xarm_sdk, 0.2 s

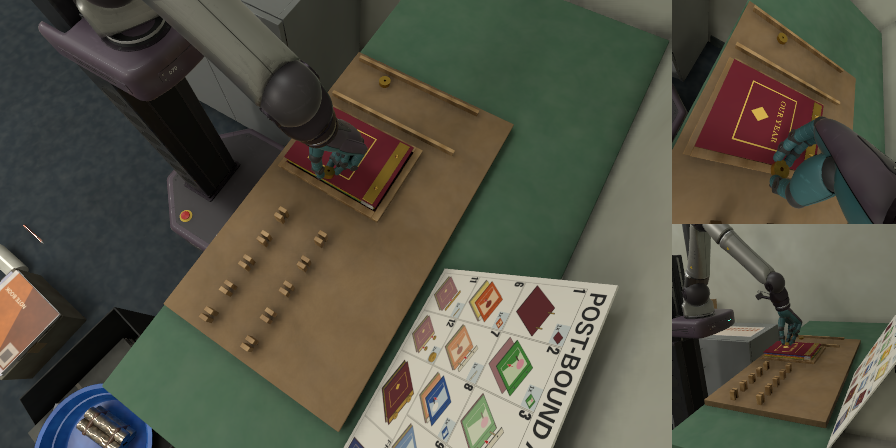R 501 -37 100, -3 -34 -94, 30 90 -33, 16, tips 15 32 124, 23 62 125, 6 64 125, -11 42 56, -22 42 51. Base. Camera 707 -290 702, -21 27 -94, 84 53 -4
arm.set_servo_cartesian([501.3, -37.2, 100.4, -160.7, 4.4, 163.0])
arm.set_gripper_position(141)
arm.move_thumb(15.5, 32.2, 124.3)
arm.move_index(23.5, 62.3, 125.3)
arm.move_middle(5.9, 64.1, 125.2)
arm.move_ring(-10.5, 42.1, 56.0)
arm.move_little(-22.2, 42.3, 50.9)
base.move(0.0, 0.0, 0.0)

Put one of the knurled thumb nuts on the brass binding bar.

arm.set_servo_cartesian([539.8, -19.2, 94.9, -172.7, -1.8, 191.9])
arm.set_gripper_position(10)
arm.move_thumb(16.6, 48.8, 119.3)
arm.move_index(22.0, 53.7, 122.7)
arm.move_middle(5.9, 55.6, 122.2)
arm.move_ring(-10.7, 42.3, 55.9)
arm.move_little(-21.8, 42.3, 50.7)
